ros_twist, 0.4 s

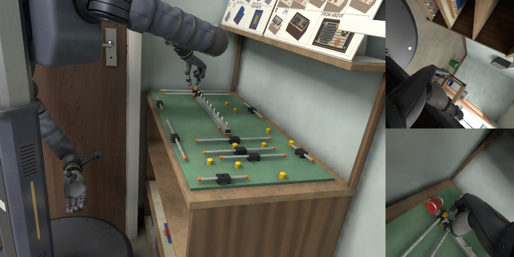R 628 -102 875, 2 -2 -100, 94 -34 3, 13, tips 15 28 124, 16 66 125, 6 44 71, -10 40 62, -22 39 57. L 0 -103 621, -67 -57 48, 5 61 79, 96, tips 15 12 123, 21 -106 124, 4 -106 125, -13 -107 122, -28 -104 102. Base. Camera -488 -865 1217, 77 51 -38, 58 -81 9

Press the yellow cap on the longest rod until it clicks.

right_twist: {linear: {x: -0.007, y: 0.002, z: -0.040}, angular: {x: 0.00, y: 0.00, z: 0.00}}
right_gripper: {position: 0.013}
right_thumb: {thumb_x: 0.000, thumb_y: 0.000, thumb_z: 0.000}
right_index: {index_x: 0.000, index_y: 0.000, index_z: 0.000}
right_middle: {middle_x: 0.001, middle_y: -0.001, middle_z: 0.003}
right_ring: {ring_x: 0.000, ring_y: 0.000, ring_z: 0.007}
right_little: {little_x: -0.001, little_y: 0.000, little_z: 0.002}
left_twist: {linear: {x: 0.000, y: 0.000, z: 0.000}, angular: {x: 0.00, y: 0.00, z: 0.00}}
left_gripper: {position: 0.096}
left_thumb: {thumb_x: 0.000, thumb_y: 0.000, thumb_z: 0.000}
left_index: {index_x: 0.000, index_y: 0.000, index_z: 0.000}
left_middle: {middle_x: 0.000, middle_y: 0.000, middle_z: 0.000}
left_ring: {ring_x: 0.000, ring_y: 0.000, ring_z: 0.000}
left_little: {little_x: 0.000, little_y: 0.000, little_z: 0.000}
cmd_vel: {linear: {x: 0.000, y: 0.000}, angular: {z: 0.000}}
